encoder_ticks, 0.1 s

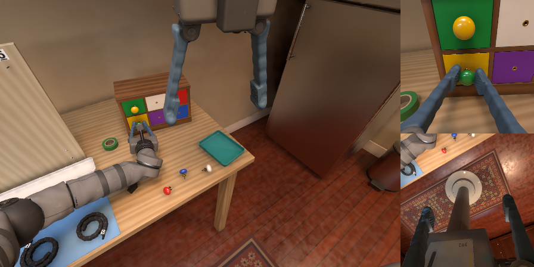R joints 127 33 -81 114 -94 127 -139, 327 -94 1255, 0 0 -100, 5 -100 0, 124. L joints 56 18 -89 74 -6 -80 -64, 761 98 871, 98 14 -13, 11 -97 -21, 24. Camera 100 -18 1430, 70 -16 -70, -22 -98 0
3496,2424,1128,3349,983,3494,461,124,2687,2248,1036,2887,1983,1143,1318,24

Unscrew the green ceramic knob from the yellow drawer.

3497,2424,1128,3349,983,3494,461,124,2624,2239,1141,2883,1912,1182,1618,16
